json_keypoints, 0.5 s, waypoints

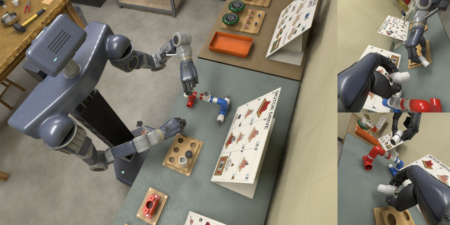R 375 99 73, 23 42 -88, 42 77 48, 26, tips 15 25 124, 23 66 125, 5 66 126, -10 42 56, -22 41 51. L 378 246 196, 27 -22 -94, -40 86 -31, 26, tips 15 -25 124, 24 -66 125, 7 -66 125, -10 -42 56, -22 -42 51. Base. Camera 677 -275 1072, -34 37 -87, 89 43 -16
{"right": {"points": [346.4, 48.8, 178.0, 364.8, 80.9, 61.6, 384.2, 116.4, 83.5], "thumb": [15.1, 24.9, 124.1], "index": [23.4, 65.8, 125.1], "middle": [5.0, 65.9, 125.6], "ring": [-10.3, 41.9, 56.2], "little": [-21.9, 41.1, 51.1]}, "left": {"points": [345.9, 272.2, 308.7, 368.6, 266.0, 188.8, 387.1, 226.3, 203.3], "thumb": [15.1, -25.4, 124.1], "index": [24.2, -66.5, 125.2], "middle": [7.0, -66.4, 125.3], "ring": [-10.4, -42.0, 56.0], "little": [-22.0, -41.6, 50.8]}, "base": [0.0, 0.0, 0.000]}

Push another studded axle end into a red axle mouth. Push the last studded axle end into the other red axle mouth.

{"right": {"points": [361.4, 79.9, 163.9, 353.2, 138.7, 58.5, 380.8, 150.6, 67.6], "thumb": [17.4, 56.8, 112.1], "index": [21.5, 50.3, 119.8], "middle": [5.0, 48.6, 118.4], "ring": [-10.5, 42.1, 56.0], "little": [-21.1, 40.3, 51.8]}, "left": {"points": [342.7, 383.0, 290.6, 336.5, 344.2, 176.1, 363.2, 329.6, 183.9], "thumb": [18.2, -56.2, 112.6], "index": [21.6, -49.9, 120.0], "middle": [5.9, -50.5, 118.9], "ring": [-10.6, -42.3, 55.8], "little": [-21.6, -41.6, 50.7]}, "base": [-0.1, 0.2, 0.000]}
